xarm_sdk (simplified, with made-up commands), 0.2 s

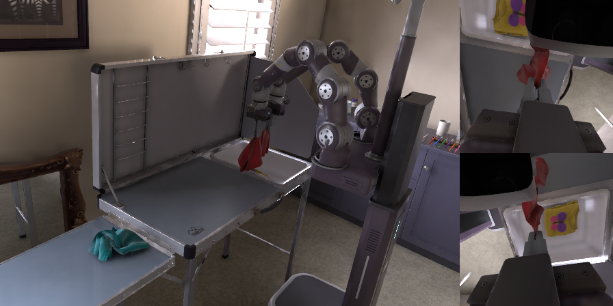R 435 -20 1007, 0 14 -99, 100 -1 0, 2. L 434 86 1008, 0 -9 -100, -100 0 0, 10. Base. Camera -383 1557 1580, 50 -78 -37, -81 -57 11
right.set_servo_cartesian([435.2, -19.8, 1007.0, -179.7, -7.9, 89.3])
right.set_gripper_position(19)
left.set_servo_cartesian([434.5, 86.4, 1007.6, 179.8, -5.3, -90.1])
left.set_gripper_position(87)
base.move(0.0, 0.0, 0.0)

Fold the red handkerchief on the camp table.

right.set_servo_cartesian([435.2, -20.3, 1007.0, -179.7, -7.9, 89.4])
right.set_gripper_position(0)
left.set_servo_cartesian([434.5, 85.9, 1007.6, 179.8, -5.3, -90.1])
left.set_gripper_position(45)
base.move(0.0, 0.7, 0.0)
